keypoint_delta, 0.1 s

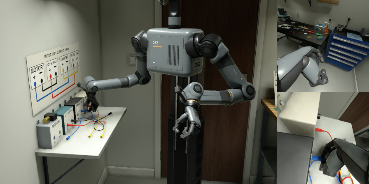R -350 650 1839, -38 89 -27, 49 44 75, 0, tips 17 37 106, 24 52 108, 6 44 72, -13 40 64. L 160 493 1088, -61 76 -23, -49 -14 86, 12, tips 17 -27 107, 26 -66 109, 6 -43 75, -13 -40 67. Base. Camera 1611, 0 27 96, 100 1 0

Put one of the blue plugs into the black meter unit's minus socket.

R487499499499500500499500500t504518490i499481486m500500497r500500497 L498500500498500504502501496t500500500i500499499m500500500r500500499 B500500500
